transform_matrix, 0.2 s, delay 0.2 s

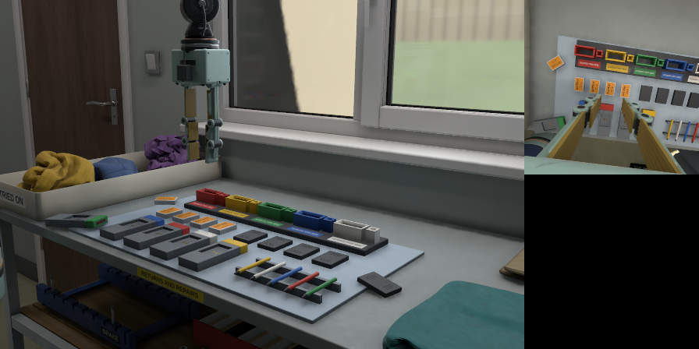R 502 -368 199, -1 -1 -100, 1 -100 1, 52. Base. Camera -403 -1354 439, 73 64 -22, 66 -75 0
matrix: 1.000 0.014 -0.015 0.502 0.014 -1.000 -0.008 -0.368 -0.015 0.007 -1.000 0.199; gripper: 0.052
base: 0.000 0.000 0.000

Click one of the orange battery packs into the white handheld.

matrix: 1.000 0.013 -0.001 0.509 0.013 -1.000 0.000 -0.362 -0.001 0.000 -1.000 0.192
